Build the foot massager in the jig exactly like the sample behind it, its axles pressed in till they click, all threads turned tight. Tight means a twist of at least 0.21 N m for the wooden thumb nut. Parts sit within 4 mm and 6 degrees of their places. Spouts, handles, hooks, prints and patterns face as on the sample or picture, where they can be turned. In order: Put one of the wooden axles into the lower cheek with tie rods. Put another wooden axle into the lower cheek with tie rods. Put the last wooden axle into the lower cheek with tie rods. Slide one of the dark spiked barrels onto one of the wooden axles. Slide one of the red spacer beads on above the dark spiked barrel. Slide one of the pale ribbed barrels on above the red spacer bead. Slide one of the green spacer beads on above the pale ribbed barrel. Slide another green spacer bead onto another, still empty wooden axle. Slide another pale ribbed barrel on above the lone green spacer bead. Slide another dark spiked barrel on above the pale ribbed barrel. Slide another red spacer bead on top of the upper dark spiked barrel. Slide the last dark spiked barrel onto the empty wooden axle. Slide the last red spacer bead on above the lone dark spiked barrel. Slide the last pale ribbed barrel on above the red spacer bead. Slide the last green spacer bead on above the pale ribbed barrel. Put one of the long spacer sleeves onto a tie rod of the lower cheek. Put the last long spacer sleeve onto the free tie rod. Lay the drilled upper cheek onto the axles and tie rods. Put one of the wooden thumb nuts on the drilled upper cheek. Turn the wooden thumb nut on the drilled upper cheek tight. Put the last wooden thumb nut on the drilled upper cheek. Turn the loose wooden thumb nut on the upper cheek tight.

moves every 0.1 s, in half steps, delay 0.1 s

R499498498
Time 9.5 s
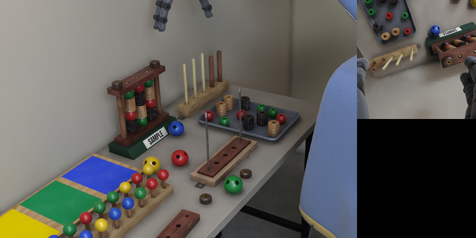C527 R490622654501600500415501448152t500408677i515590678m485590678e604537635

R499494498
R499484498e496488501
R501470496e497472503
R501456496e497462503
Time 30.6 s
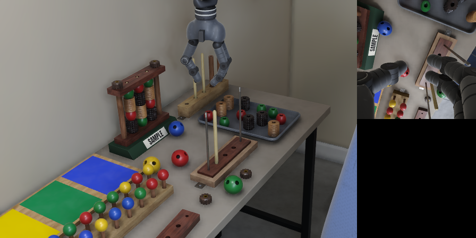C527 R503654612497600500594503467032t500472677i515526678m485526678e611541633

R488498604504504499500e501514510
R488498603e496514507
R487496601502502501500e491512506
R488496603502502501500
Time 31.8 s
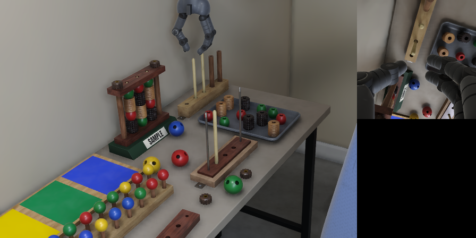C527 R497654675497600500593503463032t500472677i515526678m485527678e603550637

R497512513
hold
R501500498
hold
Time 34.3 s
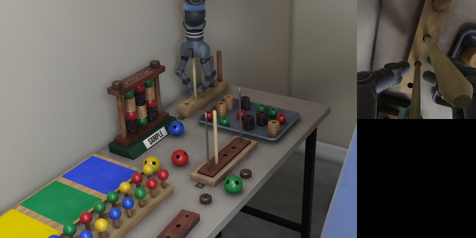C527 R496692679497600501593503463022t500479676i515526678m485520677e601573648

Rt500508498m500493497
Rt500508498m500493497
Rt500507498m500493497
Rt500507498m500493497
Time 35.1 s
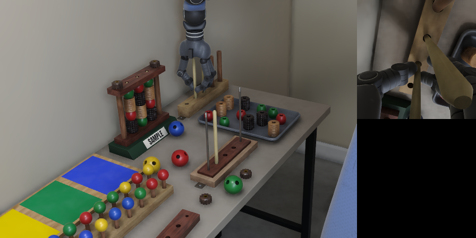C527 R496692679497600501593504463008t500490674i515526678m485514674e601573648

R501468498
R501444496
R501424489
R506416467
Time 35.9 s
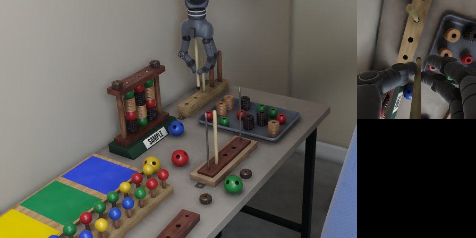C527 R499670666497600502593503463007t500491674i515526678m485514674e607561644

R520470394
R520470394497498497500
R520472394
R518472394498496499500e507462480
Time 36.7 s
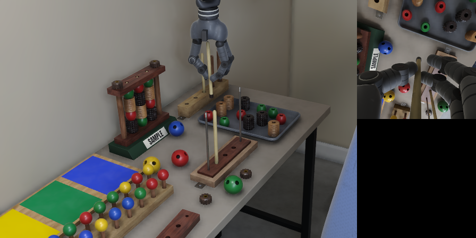C527 R507658621499600501594501466007t500491674i515526678m485514674e614546637

R518478396498498499500e497484488
R518494396e490492492
R516518405498498499500e481504499
R512552427498498499500
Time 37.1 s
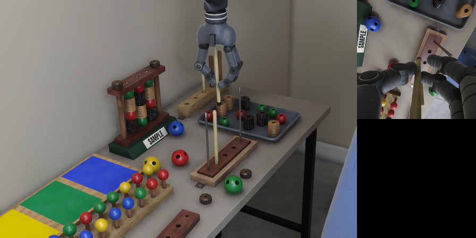C527 R511655602499600501594501467007t500491674i515526678m485514674e613541634

R507578447
R506580461498498499500
R506570469498498501500e474538517
R506554474
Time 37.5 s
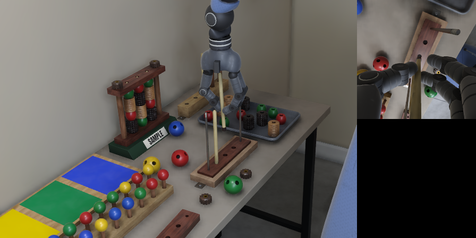C527 R513671589501600500595500469007t500491674i515526678m485514674e605548636

R505544478
R502532483500498500500
R501520489
R500508494
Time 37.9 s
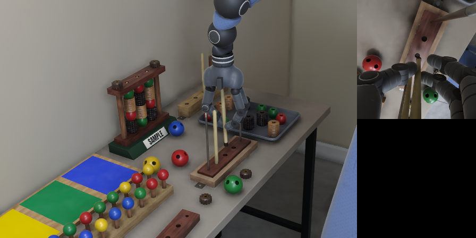C527 R514680585500600500595500470007t500491674i515526678m485514674e601553638

hold
hold
R499508498501500504500
R500518500502500508500
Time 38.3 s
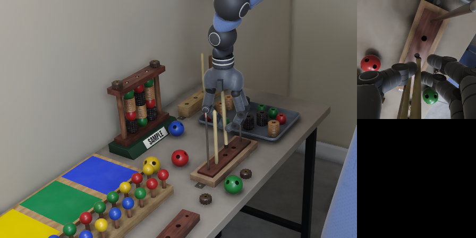C527 R514681585500600500595500470007t500491674i515526678m485514674e600553638

R502522499502500506500
R501520498501500504500
R499518498e497512505
R499516498
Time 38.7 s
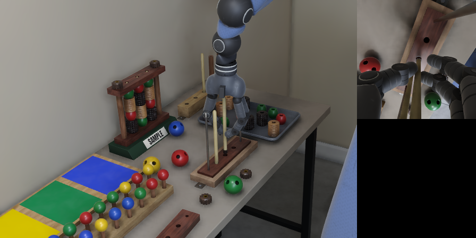C527 R514686585496600501595504470007t500491674i515526678m485514674e601557640

R499512498
R499508498
R499502498
hold
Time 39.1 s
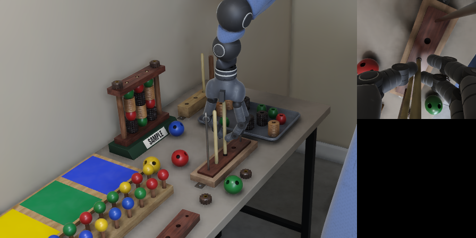C527 R514689586496600501595504470007t500491674i515526678m485514674e600558641

R501498498
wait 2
R499500498
R499502498
R499508498
R501514498
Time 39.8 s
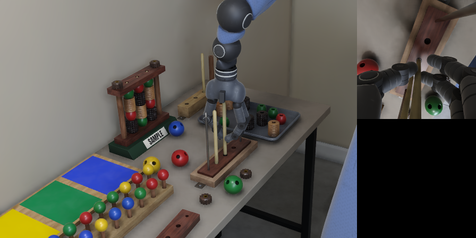C527 R514690586496600501595504470007t500491674i515526678m485514674e599559641

R501516498
R501520498
R501526498
R502532499
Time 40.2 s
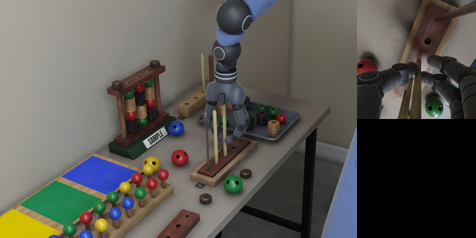C527 R514691585496600501595504470007t500491674i515526678m485514674e599560641

R502532499
hold
hold
R502518499t500502499m500496499
R502500499t500499500m500499500e498496494
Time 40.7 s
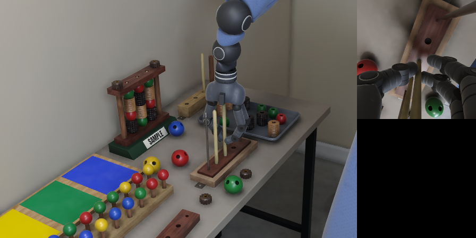C527 R514691585496600501595504470007t500491674i515526678m485514674e599561642

R501472498t500498500i500502500m500501500
R503438497t500497500i500503500m500502500
R503406495t500497500i500505500m500503500
R503392495t500489501i500506500m500508501e535444476
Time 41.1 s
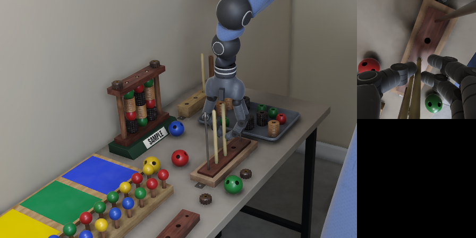C527 R514685586496600501595504470011t500489674i515528678m485517675e601556640

R499390496t500487502i500502500m500510502e537440474
R499394502499500498500t500488502i500498500m500507503e535448476
R497406528499500496500i500495500m500502502e535462483
R492424556498502494500i500495500m500500501e530474488
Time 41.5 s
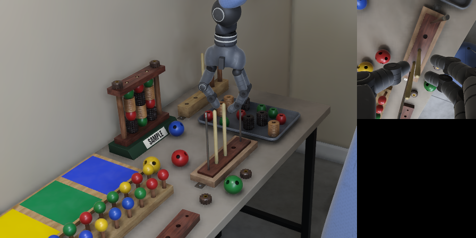C527 R514662586496600501595504470030t500476676i515531678m485526677e610543635

R490454581498502494500t500498500e522492498
R489478598m500501500e518504506
R488492603501502498500
R490498604
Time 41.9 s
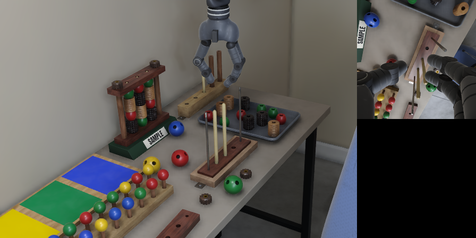C527 R512651603499600500595501469031t500473676i515527678m485526678e616540634

R488502604502502501500
R488502604e507516511
R490502604502504501500e502512508
R488502604
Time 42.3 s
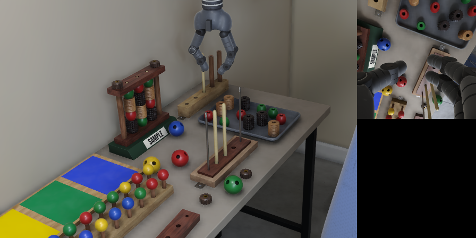C527 R510651626499600499595500468032t500472676i515526678m485527678e618543636

R488502604504502501500
R488502604504502501500
R489502606
R488502604503502503500e481514505
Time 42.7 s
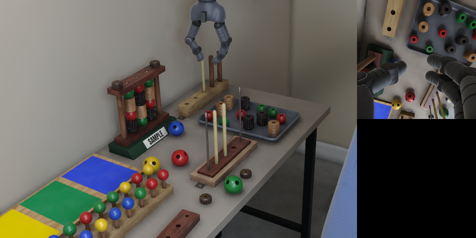C527 R507652649499600499594501466032t500472676i515526678m485527678e617546638

R490502602503504503500
R490502596
R489502586504502501500
R491502575
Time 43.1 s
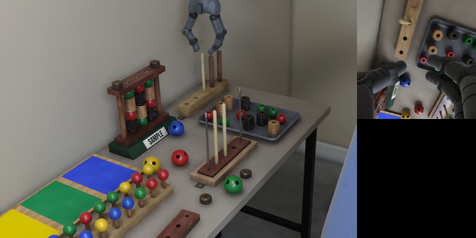C527 R505652671498600499593502464032t500472676i515526678m485527678e612549638

R492506558
R495510543
R496512526
R499512513
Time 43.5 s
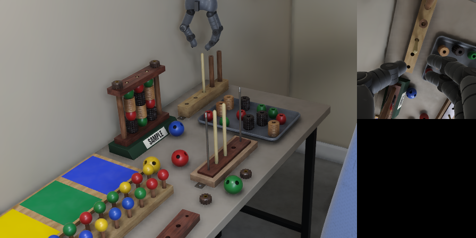C527 R504654685498600500593502463032t500472676i515526678m485527678e606551639

hold
R499500498
hold
hold
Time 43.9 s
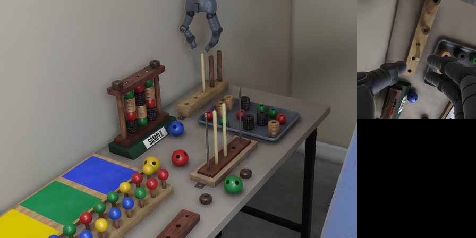C527 R503656687497600501593503463032t500472676i515526678m485527678e606553639

R499510496
R501528496
R501548496500502500500
R499562498e496534518
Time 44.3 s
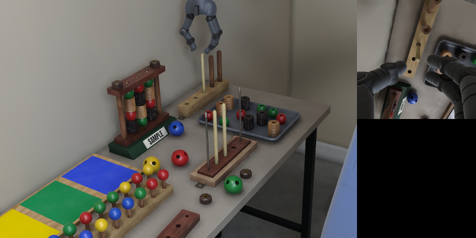C527 R503658687497600501593503463032t500472676i515526678m485527678e606554640

R499578498e495542520
R499586496e496552524
R499580498e500570531
R500568500e501568529
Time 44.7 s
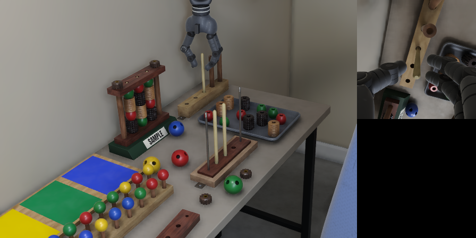C527 R503676687498600501593503463032t500472676i515526678m485527678e605562644

R502556499
R501542496
R501528496
R499518496
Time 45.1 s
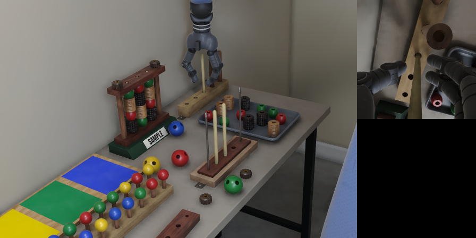C527 R503690687498600501593503463032t500472676i515526678m485527678e605572649

R499508498
hold
R501500498
hold
Rt500503502i500497501
Rt500508499i500492498
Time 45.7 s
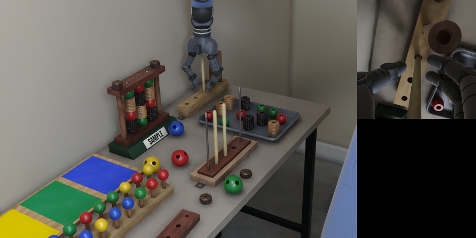C527 R503692687497600501593503463032t500472676i515526678m485527678e605574649

Rt500509499
Rt500510497i500492497
Rt500509498i500493498
Rt500508498i500493498
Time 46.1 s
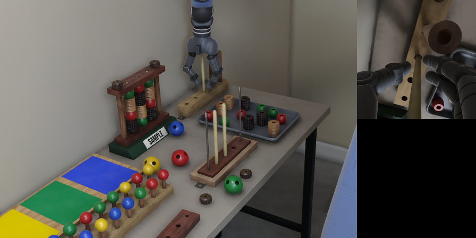C527 R503692687497600501593503463019t500482676i515519676m485527678e605574649

Rt500508498i500493497
Rt500507498i500493497
Rt500507498i500493497
Rt500507498i500493497
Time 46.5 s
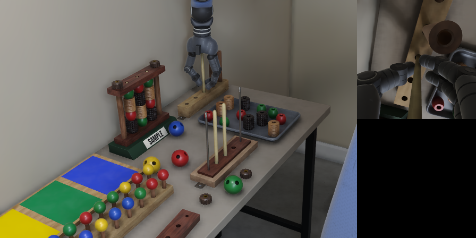C527 R503692687497600501593503463009t500488674i515513674m485527678e605574649

Rt500507498
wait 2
R501486498
R503468497
R501442496
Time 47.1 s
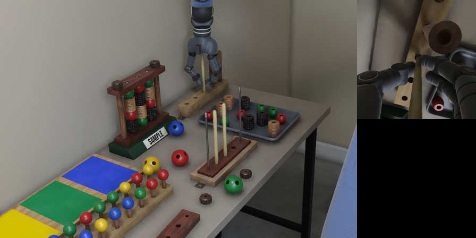C527 R503692687497600501593503463008t500490675i515513674m485527678e606574649

R501426489
R506418467
R510420444e519456485
R514438420499498498500
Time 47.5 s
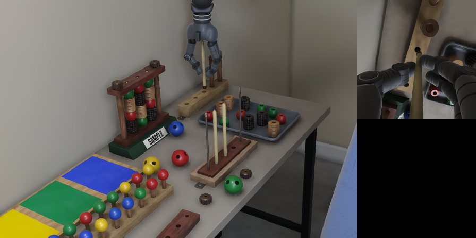C527 R504678685497600501593503463008t500490675i515513674m485527678e608567647

R516458403
R518468394499498498500
R518468396499498498500
R516466395498496499500e516478492
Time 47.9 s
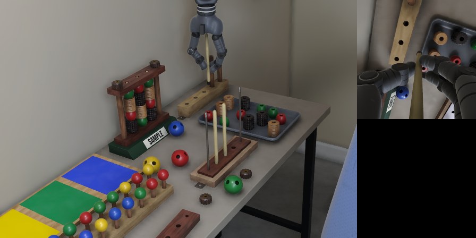C527 R507668668497600502593503464007t500490675i515513674m485527678e616559645

R518468394497496497500e512476491
R518468394e509462481
R517468392497498497500e507452473
R517466392e506460476
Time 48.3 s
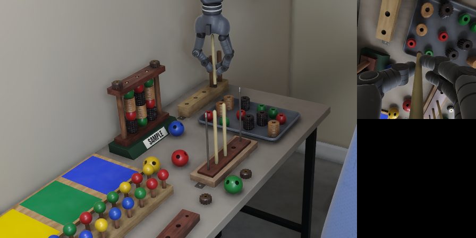C527 R511661644498600502594502466007t500490675i515513674m485527678e620552642

R518468394498498499500e506472484
R518470394498498499500e503480489
R518472394498498499500e499482488
R518476394497498497500e497484488
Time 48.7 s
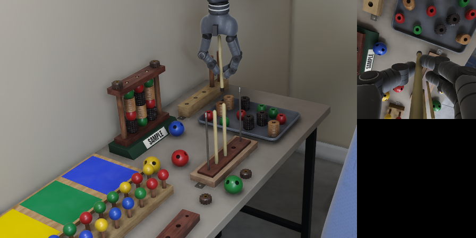C527 R515654621499600502594502467007t500490675i515513674m485527678e622544637

R517482392e491486488
R516504396498498499500e484496496
R513530410e478508504
R509562440498498499500e471530516
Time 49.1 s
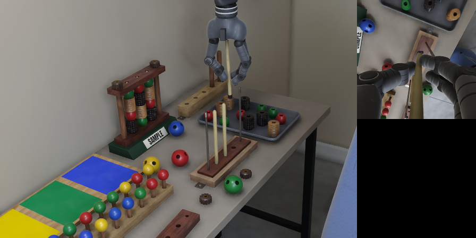C527 R519652599500600501595501468007t500490675i515513674m485527678e620540634

R504586474e470546527
R500588492e475550529
R499576496e477546525
R499560496e483540521
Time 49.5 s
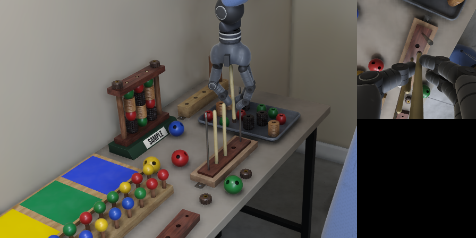C527 R520668592501600501595500469007t500490675i515513674m485527678e613547637

R499546496e488532518
R501532498e493524512
R501522498e496518509
R499510496e502508508
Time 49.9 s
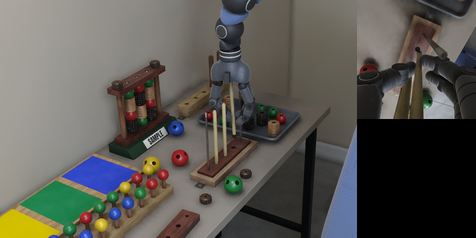C527 R520679591501600500595500469007t500490675i515513674m485527678e609553640

hold
hold
R501496498
R501498498501500502500
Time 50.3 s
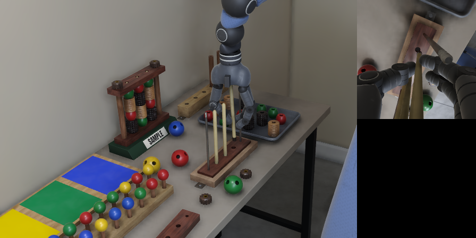C527 R520681591500600500595500469007t500490675i515513674m485527678e608554640

R500508500501500504500
R502518501500500506500
R502522499500500506500
R500520500
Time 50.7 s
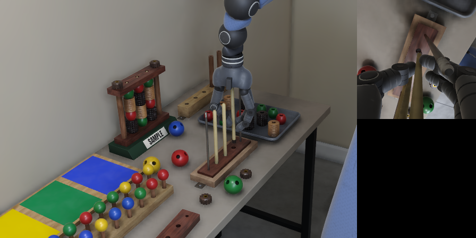C527 R520684592497600500595503469007t500490675i515513674m485527678e610556642

R499516498501500502500
R499514498
R499512498
R499508498
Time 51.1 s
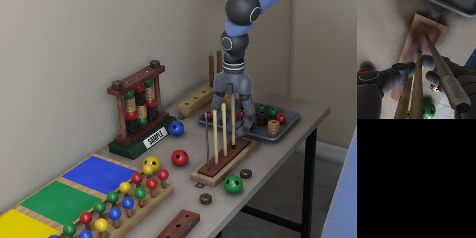C527 R520688592496600500595504469007t500490675i515513674m485527678e610559644

R501504496
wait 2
R499496498
hold
R499500498502500499500
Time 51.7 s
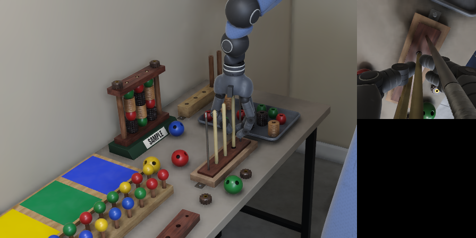C527 R520689592496600500595504469007t500490675i515513674m485527678e609560644

R499502498
R499508498502500499500
R501512498
R501516498
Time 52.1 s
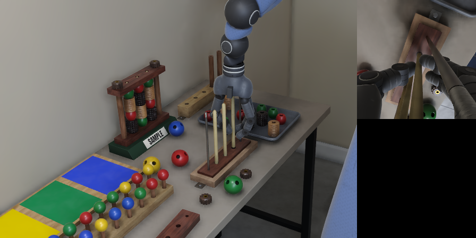C527 R520690592496600501595504469007t500490675i515513674m485527678e608560644

R501520498
R499526498e491514504
R502530499
R502530499
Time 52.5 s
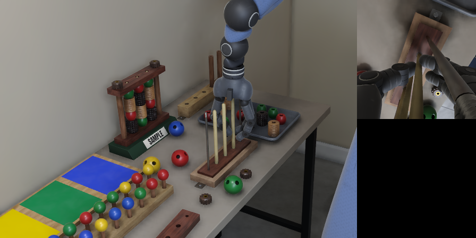C527 R520691592496600502595504469007t500491674i515513674m485527678e607560644

hold
hold
R501516498t500504498i500494498
R503498497t500501499i500498499
R503470497t500499500i500501500m500501500
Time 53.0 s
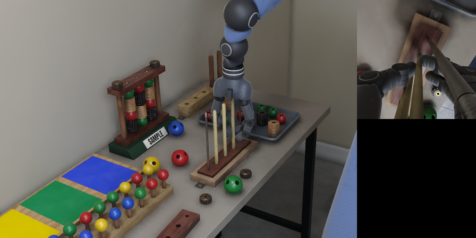C527 R520691592496600502595504469007t500491674i515513674m485527678e606560644

R501436498t500498500i500502500m500503500e530466490
R503404495t500497500i500503500m500504500e539448482
R502392493t500496500i500504500m500505500e540446479
R501390496t500481501i500515502m500511500e540448477
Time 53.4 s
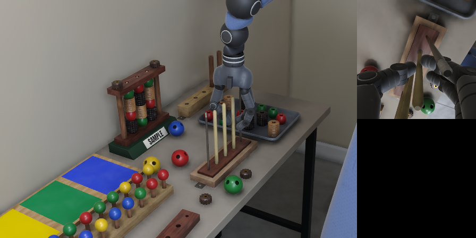C527 R520679592496600501595504469012t500488675i515515674m485529678e612553641

R500394500t500482501i500513503m500508500e537452476
R506402515499506498500t500486501i500510503m500503500e542460481
R515420533499514496500t500494501i500505502m500497500e544474488
R522450554498524494500m500495500e544482493
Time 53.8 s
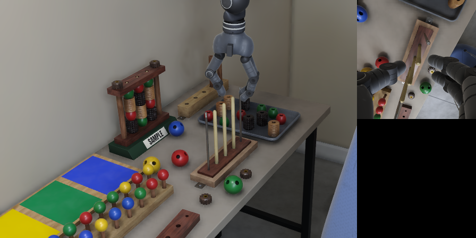C527 R521657593496600501594504468041t500470676i515529677m485538678e621542636

R528480569498532492500t500498500m500495500e543480489
R533496578498534494500t500499500i500501500e547492498
R536506582499532498500i500501500e551514513
R530534569502530499500e538534525
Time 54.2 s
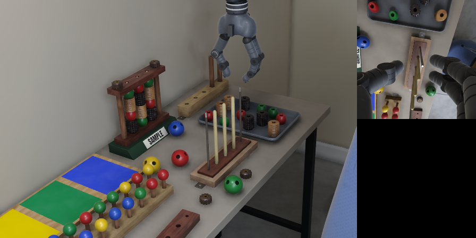C527 R527650608500600500585500448043t500467676i515531678m485532678e631538634

R524562552502530499500e518546530
R517574541502532499500e509550533
R514572538502534499500e508550531
R515570535502536499500e511560534
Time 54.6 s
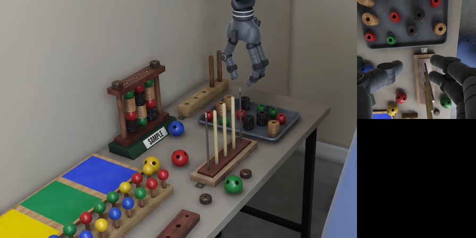C527 R532662621500600500571500430043t500467676i515532678m485532678e637547640

R517568533501536502500e514566536
R515566533501536502500
R513564527502532499500
R509554518502520499500
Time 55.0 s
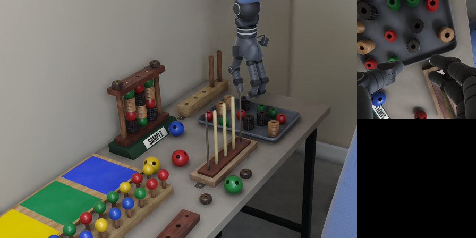C527 R536678629500600500549500413043t500467676i515532678m485532678e639559647

R505544511
R503530503501502502500
R502520499
R501508498
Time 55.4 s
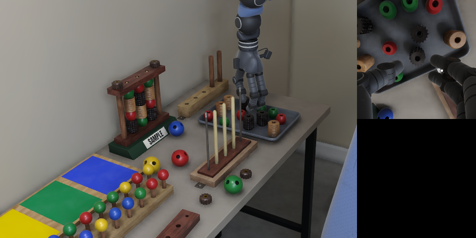C527 R537688633500600500541500409043t500467676i515532678m485532678e639566650

R499500498
hold
hold
R501510498
R501524498e490510503
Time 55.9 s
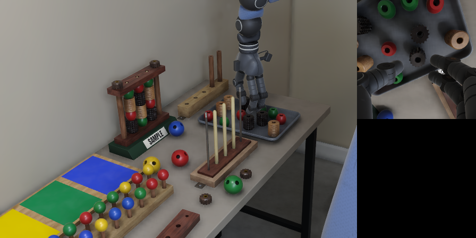C527 R537689633499600500541500409043t500467676i515532678m485532678e639566650

R499532498e486514504
R499532496
R501528496500500500500
R501522498
